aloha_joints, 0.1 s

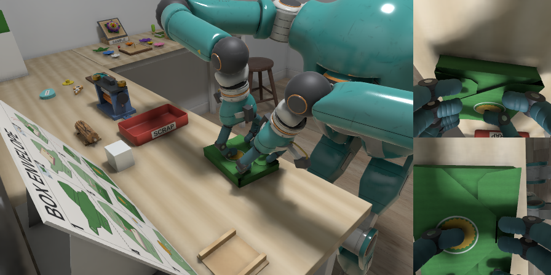R joints 120 59 -83 115 104 -82 -93, 418 -90 30, -13 1 -99, -99 10 13, 34, tips 0 -27 130, 12 24 130, -12 23 131. L joints 106 55 -70 114 -85 61 77, 437 -31 31, -6 -50 -86, 100 -7 -2, 40, tips 0 29 129, 12 -28 130, -12 -28 131. Torso joints 349. Base. Camera 844 329 436, -52 -68 -53, -77 64 -7
[1.847, 0.957, -1.219, 1.995, -1.476, 1.066, 1.349, 0.32, 0.000, 0.029, 0.129, 0.012, -0.028, 0.130, -0.012, -0.028, 0.131, 2.092, 1.034, -1.447, 2.015, 1.818, -1.439, -1.626, 0.27, 0.000, -0.027, 0.130, 0.012, 0.024, 0.130, -0.012, 0.023, 0.131, 0.349, 0.000, 0.000, 0.000]

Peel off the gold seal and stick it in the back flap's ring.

[1.845, 0.955, -1.221, 1.991, -1.481, 1.064, 1.346, 0.31, 0.000, 0.029, 0.130, 0.012, -0.027, 0.131, -0.012, -0.028, 0.131, 2.082, 1.028, -1.454, 2.012, 1.813, -1.434, -1.628, 0.26, 0.000, -0.026, 0.130, 0.012, 0.025, 0.130, -0.012, 0.023, 0.131, 0.349, 0.000, 0.000, 0.000]
